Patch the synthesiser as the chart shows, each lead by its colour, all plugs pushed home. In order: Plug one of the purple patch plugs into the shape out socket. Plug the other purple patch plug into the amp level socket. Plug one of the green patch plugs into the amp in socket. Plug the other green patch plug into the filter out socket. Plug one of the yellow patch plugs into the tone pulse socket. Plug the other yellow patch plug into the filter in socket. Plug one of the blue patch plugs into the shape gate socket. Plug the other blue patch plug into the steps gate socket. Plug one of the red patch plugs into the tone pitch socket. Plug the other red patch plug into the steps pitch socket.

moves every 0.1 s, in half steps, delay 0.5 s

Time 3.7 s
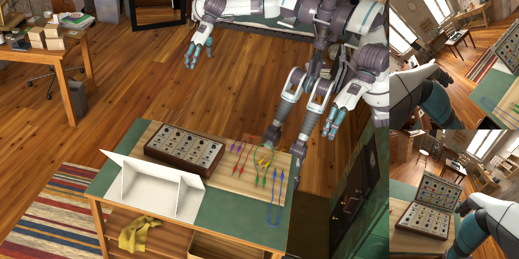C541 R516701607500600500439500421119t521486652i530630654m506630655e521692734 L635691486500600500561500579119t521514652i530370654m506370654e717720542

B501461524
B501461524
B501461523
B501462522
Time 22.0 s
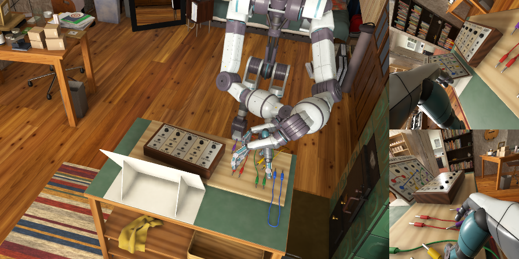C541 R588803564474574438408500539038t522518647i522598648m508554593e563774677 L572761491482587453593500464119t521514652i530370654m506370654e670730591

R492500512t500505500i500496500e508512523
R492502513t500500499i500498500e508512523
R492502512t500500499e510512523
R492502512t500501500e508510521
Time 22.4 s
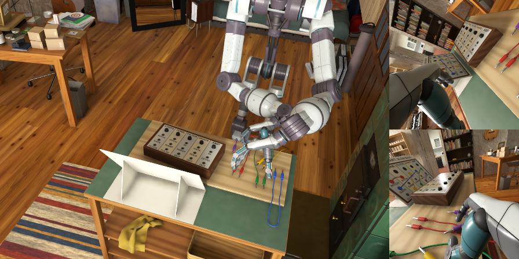C541 R587803566475575439408500539022t524528633i525587635m508554593e564777680 L572761491482587453593500464119t521514652i530370654m506370654e670730591

R494504511t501501500i501496499m500500499e503508518
R494504511t500500501i500499500
Rt500501500i500499500
Ri500502500
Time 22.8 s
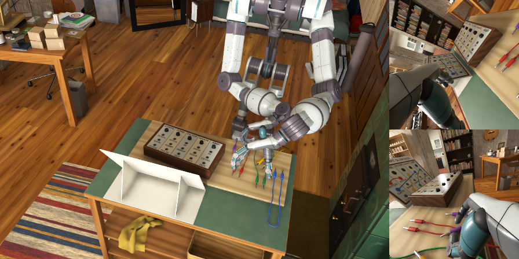C541 R585803569474574438408500539014t524533633i526582635m508554593e565779685 L572761491482587453593500464119t521514652i530370654m506370654e670730591

Ri500501500m500500501
hold
R498500500500498500500
R496498503500490500500
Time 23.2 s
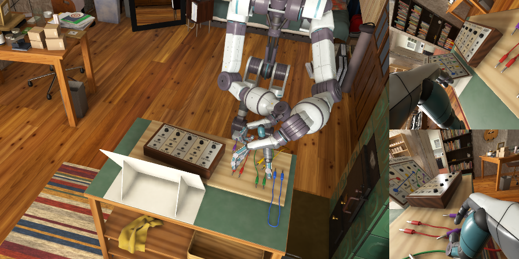C541 R584803571474574438408500539012t524534633i526580635m508554592e566781689 L572761491482587453593500464119t521514652i530370654m506370654e670730591

R495496505500482500500
R491496510500470500500
R490496512500460500500e420504542
R486500514500456498500e408500546
R486502513500458498500e410494546
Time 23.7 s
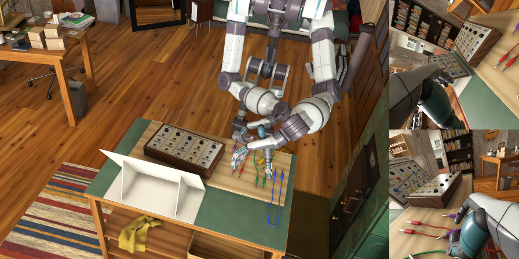C541 R584803571475574438407500537011t524535633i526581635m508554593e566781689 L572761491482587453593500464119t521514652i530370654m506370654e670730591

R490504512500462500500e423492539
R493504507500470500500e436492531
R495506505500478498500
R496504503498484498500
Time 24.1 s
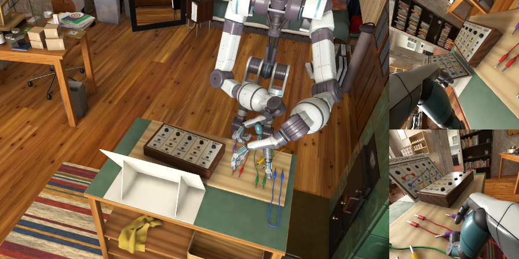C541 R583802573490574434401499515012t524535633i526581635m508554593e555782695 L572761491482587453593500464119t521514652i530370654m506370654e670730591

R498502502
R498502502500496500500
hold
hold
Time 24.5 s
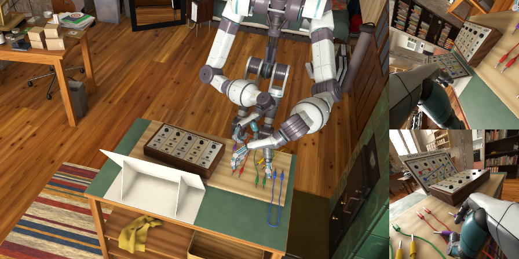C541 R581803575506575434400500490012t524535633i526581635m508554593e539781703 L572762491482587453593500464119t521514652i530370654m506370654e670730591

R502502498
R501504496
R501504492
R500506490
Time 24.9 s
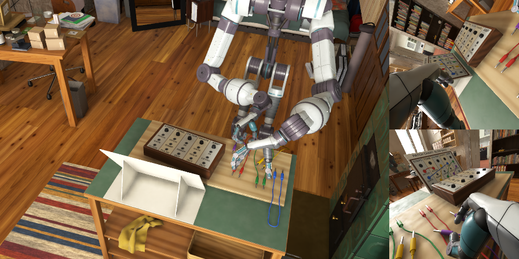C541 R581804575510574434401500485012t524535633i526581635m508554593e535780706 L572761491482587453593500464119t521514652i530370654m506370654e670730591

R502506489500502500500
R503506491
R501506492
R500506490
R500506490
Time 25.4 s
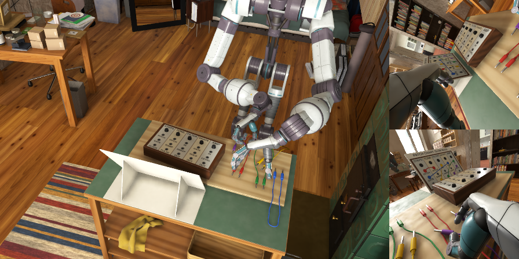C541 R581804574511574434401500484012t524535633i526581635m508554593e535780705 L572761491482587453593500464119t521514652i530370654m506370654e670730591

R502506489
R503508491
R503508491
R501508492e499496492
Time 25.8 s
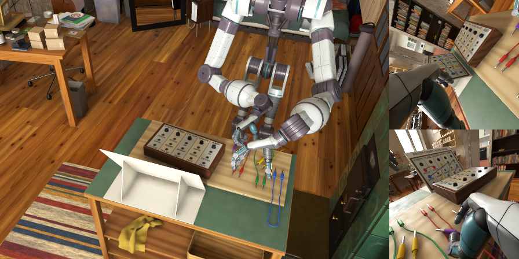C541 R582805572510574434401500485012t524535633i526581635m508554593e537780704 L572761491482587453593500464119t521514652i530370654m506370654e670730591

R501508494
R499508494
R501512496
R499512496
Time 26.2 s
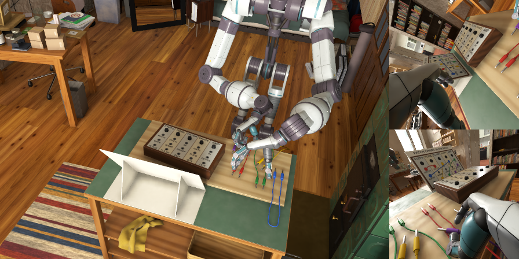C541 R582807570510574434401500485012t524535633i526581635m508554593e538780702 L572761491482587453593500464119t521514652i530370654m506370654e670730591

R500500500 L500500500
hold
R499500496
hold
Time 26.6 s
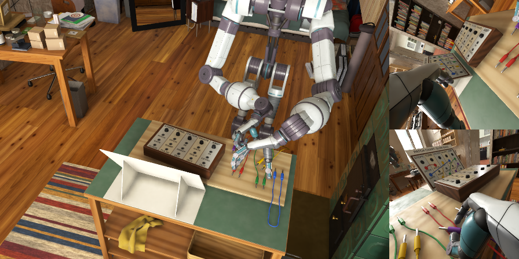C541 R582809568510574434401500485012t524535633i526581635m508554593e538780701 L572761491482587453593500464119t521514652i530370654m506370654e670730591

Rt500500501
hold
hold
hold
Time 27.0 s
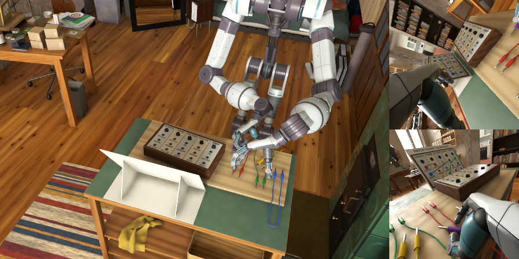C541 R582809568510574434401500485011t524535633i526581635m508554593e538780701 L572762491482587453593500464119t521514652i530370654m506370654e670730591

hold
hold
Rt500502500i500498500
Rt500504500i500495500
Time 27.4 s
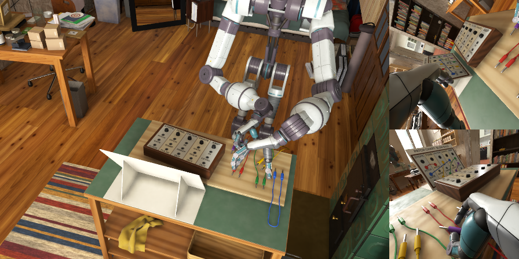C541 R582809568510574434401500485011t524535633i526581635m508554593e538780701 L572761491482587453593500464119t521514652i530370654m506370654e670730591

hold
Rt500504500i500495500
Rt500498499i500495500
Ri500495500
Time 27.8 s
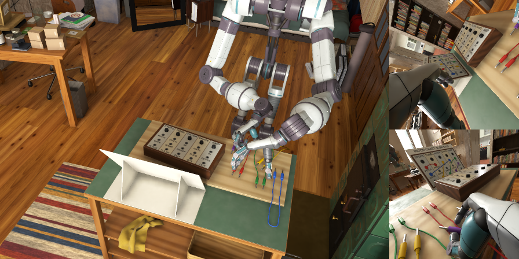C541 R582809568510574434401500485011t524535633i526581635m508554593e538780701 L572761491482587453593500464119t521514652i530370654m506370654e670730591

Ri500495500
Rt500499500i501495500
Ri501495500
Ri500499500
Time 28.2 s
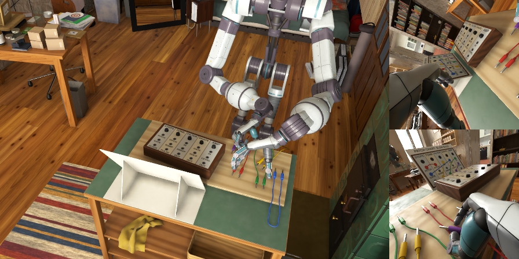C541 R583809568510574434401500485007t524537634i526576635m508554593e539780701 L572761491482587453593500464119t521514652i530370654m506370654e670730591

Rt500503500i500498499m500500498
Rt501506499i501496498m500499496
Rt501508498i501494497
Rm500500496
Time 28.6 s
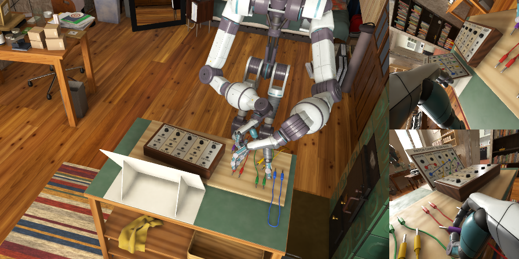C541 R582809568510574434401500485006t524535633i527570636m508554593e538780701 L572761491482587453593500464119t521514652i530370654m506370654e670730591

Rt500506498i501494497m500500496
Rm500500496
Ri501494497m500500496
Rm500500496
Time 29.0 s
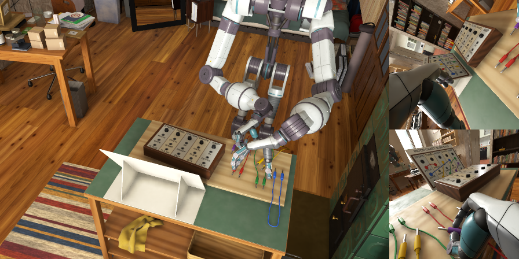C541 R582809568510574434401500485002t524537633i528567635m509554591e538780701 L572761491482587453593500464119t521514652i530370654m506370654e670730591

hold
Rm500500496
hold
R500496500t501509497i502491495m500501498
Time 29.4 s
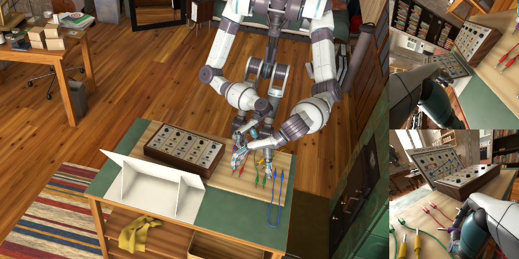C541 R582809568510574434401500485001t524539633i528567635m509554586e539780701 L572761491482587453593500464119t521514652i530370654m506370654e670730591

R498484498t502514494i503486492m500502500
R495466497t502517493i503484490
R491444495502500500500t501513495i502487493m500501499e487490484
R482426491506494501500t501509496i502490494m500501498e473480474
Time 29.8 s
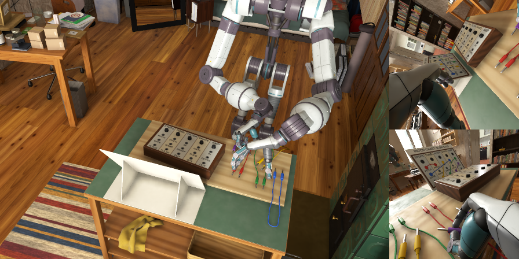C541 R582809568510574434401500485001t524539633i528567635m509554582e539780701 L572761491482587453593500464119t521514652i530370654m506370654e670730591

R462412480519480505500t501510495i499489493e447464460
R449412474532468509500t501511496i498494496e428448445
R444424471538460512500t502513495i501492495e423438440
R449444474537462512500t502515494i501490494e432438445
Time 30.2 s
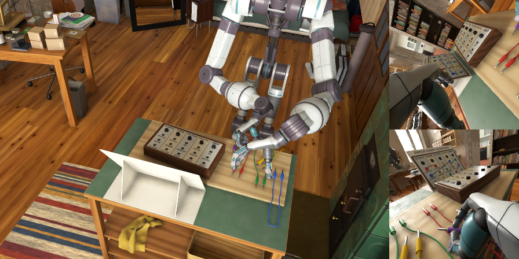C541 R582806568510574434401500485001t524539633i528567636m509555580e538779701 L572761491482587453593500464119t521514652i530370654m506370654e670730591

R469468485522476509500t503516492i500489493
Rt504517492i502486491
Rt504518491
Rt504516492i503488492m500500499
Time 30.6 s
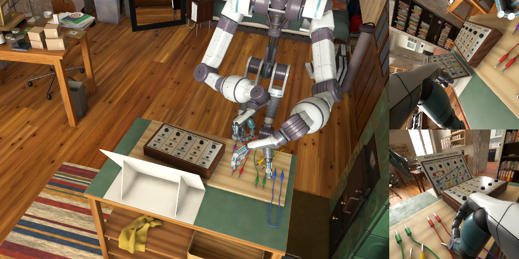C541 R575789565515582445404499473000t524546631i530560632m509556578e528772693 L572761491482587453593500464119t521514652i530370654m506370654e670730591

Rt503510495i502493495m500501497
Rt502505497i501497497
R500500500t502501498i501501499m500501497 L500500500
Rt501498500i500504501m500501497
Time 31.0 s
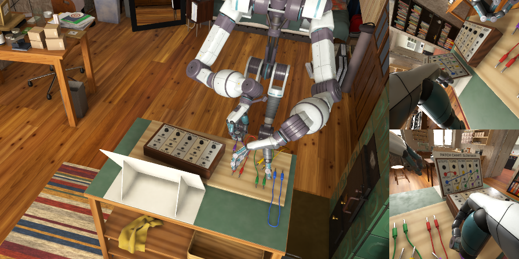C541 R568782562518591463410500456000t523547632i529561633m509556578e519764686 L572762491482587453593500464119t521514652i530370654m506370654e670730591

Rt501497501i500504502m500499502
R500500500m500498506 L500500500
Rt501505497i501495497m500498509
Rt502514493i502487492
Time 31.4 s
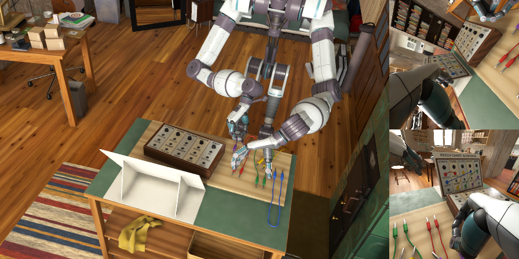C541 R568782562518591462410500456000t523548632i528561633m509557576e519764686 L572762491482587453593500464119t521514652i530370654m506370654e670730591

Rt503518490i503483489m500500501
Rt502513494i502488493m500500497
Rt501507497i502493496
Rt501503498i502497498m500500497
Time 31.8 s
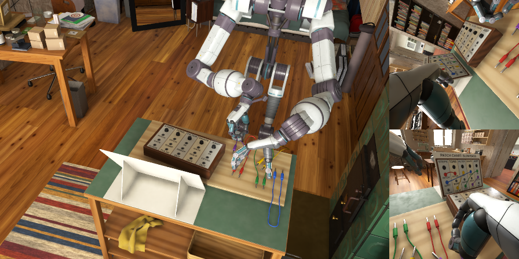C541 R568781562518591462410500456000t524545632i529566635m509556577e519764685 L572761491482587453593500464119t521514652i530370654m506370654e670730591

Rt500498500i499501500m500501497
Rt500495501i497505502m500501497
Rm500500501
Rt500501500i500499500m500499505
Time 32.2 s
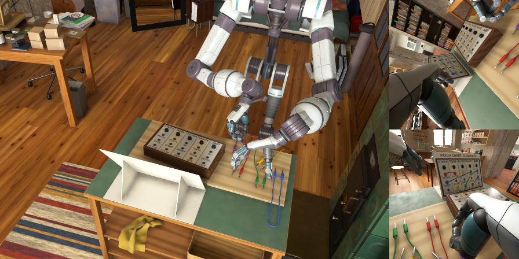C541 R568781562518591462410500456000t524549630i528562633m509555581e519764685 L572761491482587453593500464119t521514652i530370654m506370654e670730591

R499494504498504500500t501502502i500499501m500499506
R496482511496510499500t500492511i497512511m500499507
R495480521493522497500t501472520i494533519m500499509
R491494532487538496500t499468517i494538516m500499509
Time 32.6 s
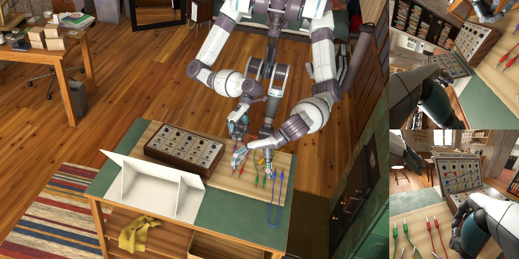C541 R568781562518591462410500456000t524546631i529564634m509556577e519764685 L572761491482587453593500464119t521514652i530370654m506370654e670730591

R490514538483550495500t500476509m500500506e545536525
R491528540479558495500t499489503i498511502e555540527
R490540538478560500500t498495501e563540524
R492552536480558501500e567538523
